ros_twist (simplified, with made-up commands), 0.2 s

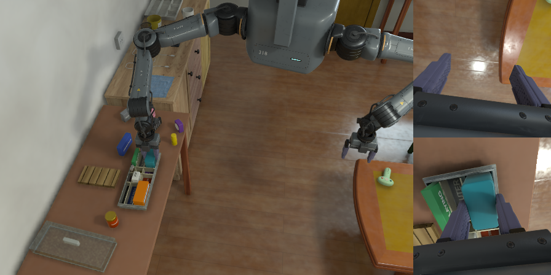R 488 -427 737, 0 0 -100, -26 97 0, 42. L 187 399 746, 0 0 -100, -14 99 0, 94. Base. Camera 1331 202 1974, -62 -26 -74, -37 93 -2

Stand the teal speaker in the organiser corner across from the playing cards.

right_twist: {linear: {x: 0.002, y: -0.002, z: -0.027}, angular: {x: 0.00, y: 0.00, z: -0.04}}
right_gripper: {position: 0.038}
left_twist: {linear: {x: 0.000, y: 0.000, z: 0.000}, angular: {x: 0.00, y: 0.00, z: 0.00}}
left_gripper: {position: 0.094}
cmd_vel: {linear: {x: 0.000, y: 0.000}, angular: {z: 0.00}}
